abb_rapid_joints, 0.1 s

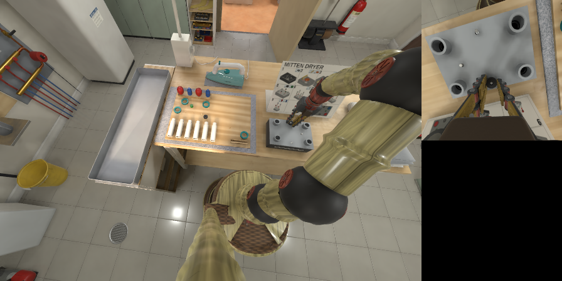R joints 30 7 30 100 1 43 167, 478 -252 83, 1 0 -100, 30 96 0, 25. Torso joints 214. Base. Camera 35 193 795, 38 2 -92, 6 -100 0
MoveAbsJ [29.8,6.7,30.1,99.8,0.7,42.9,167.0], vmax, fine, tool0;
g_MoveTo 25.1;
Set_torso [213.7];
Set_base [0.0,0.0,0.0];

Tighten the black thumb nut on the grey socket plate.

MoveAbsJ [29.9,6.7,30.1,99.8,0.7,43.0,167.0], vmax, fine, tool0;
g_MoveTo 36.3;
Set_base [-0.1,0.0,0.0];
